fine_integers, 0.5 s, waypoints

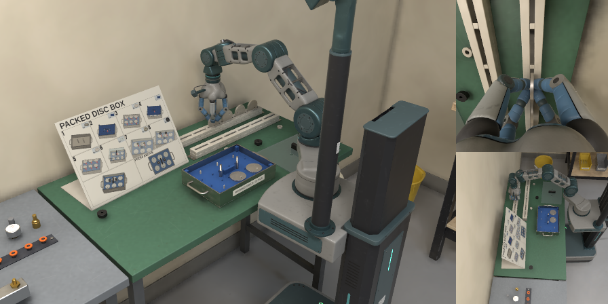R 654 -147 67, 0 0 -100, 64 -76 0, 9, tips 0 -14 157, 14 0 157, 0 14 157, -15 0 157. Base. Camera -650 1221 1022, 57 -64 -51, -74 -67 0
65419,-14659,6675,-29483,-10761,7,921,0,-1437,15706,1429,0,15681,0,1385,15722,-1506,0,15682,0,0,0

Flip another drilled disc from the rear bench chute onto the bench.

61745,-16681,9112,-29839,-10899,-1243,0,0,-290,15093,-271,0,14781,0,-372,14721,123,0,14766,-3,2,1
